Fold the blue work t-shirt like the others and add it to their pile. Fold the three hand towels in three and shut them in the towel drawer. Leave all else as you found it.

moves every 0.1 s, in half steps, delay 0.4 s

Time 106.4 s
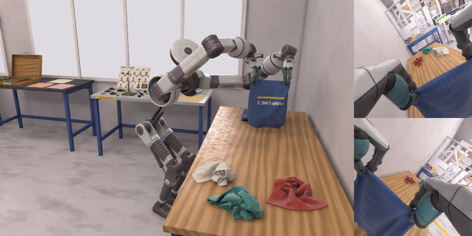C519 R639604766500598482501482402003t522537653i529560654m504560654e557542726 L690604755496598483519517597002t522464653i530441654m507441654e652624863

hold
hold
hold
hold
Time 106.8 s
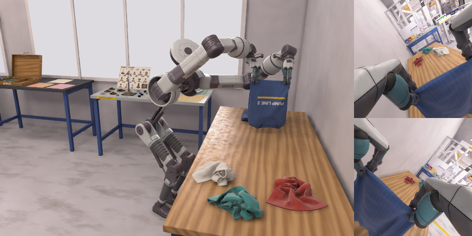C519 R639604766500598482501482402003t522537653i529560654m504560654e557542726 L690604755496598483519517597002t522464653i530441654m507441654e652624863

hold
hold
hold
hold
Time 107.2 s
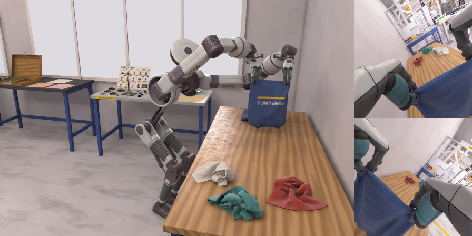C519 R639604766500598482501482402003t522537653i529560654m504560654e557542726 L690604755496598483519517597002t522464653i530441654m507441654e652624863

hold
hold
hold
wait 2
R500498504500498500500 L502498505497498501500
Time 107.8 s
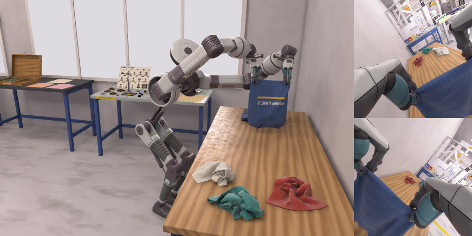C519 R639604766500598482501482402003t522537653i529560654m504560654e557542726 L690604755496598483519517597002t522464653i530441654m507441654e652624863

R503496508500496500500 L505496513
R505494513498494499500 L507494523498496499500
R505492518498492499500 L509492528498492499500
R507490523498490499500e507502510 L510488536497490501500
R508488526497488501500e508504511 L513486544497490501500
R513488528496486500500e509506513 L516488551497488501500
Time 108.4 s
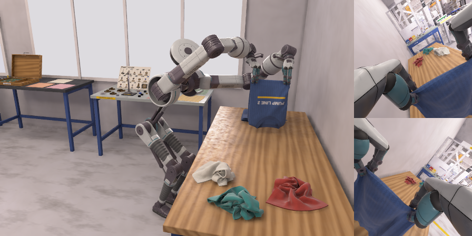C519 R640604767501598482504482402003t522537653i529560654m504560654e557542727 L691604758497598482517519597002t522464653i530441654m507441654e651625865

R516488532496484498500e511508514 L518488555496486500500
R517488534496484498500e511508514 L519486559496486500500
R518488533496484498500e513510510 L519488559496486500500
R519492531496482498500e516516508 L519490558496486500500
